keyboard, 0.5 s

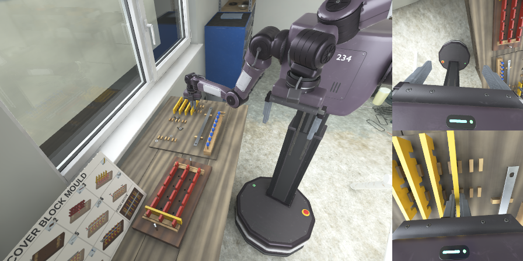R -61 802 1141, 0 100 0, 96 0 -29, 8. L 229 375 425, 0 100 0, -80 0 60, 110. Base. Camera 854, -4 66 75, 100 5 0

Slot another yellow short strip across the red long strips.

R> a8 r29 s85 q10 x8
